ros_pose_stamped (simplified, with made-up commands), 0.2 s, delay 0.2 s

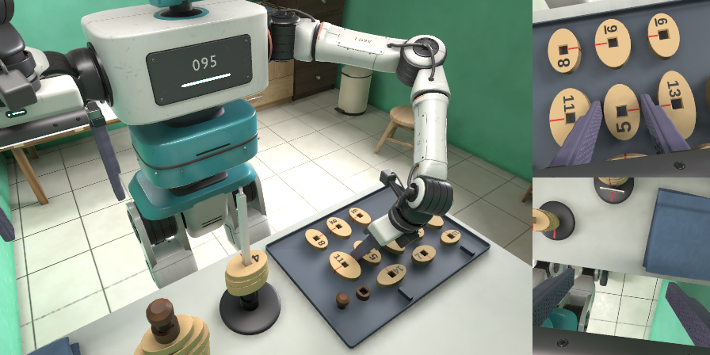R 300 -290 357, 0 0 -100, 0 -100 0, 128. L 395 249 24, -41 0 -91, 1 100 0, 55. Base. Camera 750 -251 672, -68 42 -60, 54 84 -2
right_pose: {position: {x: 0.3001, y: -0.2899, z: 0.3568}, orientation: {x: -1.000, y: 0.000, z: -0.001, w: 0.001}}
right_gripper: {position: 0.1280}
left_pose: {position: {x: 0.3952, y: 0.2490, z: 0.0236}, orientation: {x: -0.003, y: -0.978, z: 0.000, w: 0.207}}
left_gripper: {position: 0.0549}
base: {forward: 0.0000, left: 0.0000, turn_left: 0.000}

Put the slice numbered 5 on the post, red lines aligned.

right_pose: {position: {x: 0.3000, y: -0.2901, z: 0.3565}, orientation: {x: -1.000, y: 0.000, z: 0.000, w: 0.001}}
left_pose: {position: {x: 0.3947, y: 0.2490, z: 0.0208}, orientation: {x: -0.003, y: -0.978, z: 0.000, w: 0.207}}
left_gripper: {position: 0.0148}
base: {forward: -0.0001, left: 0.0000, turn_left: 0.000}
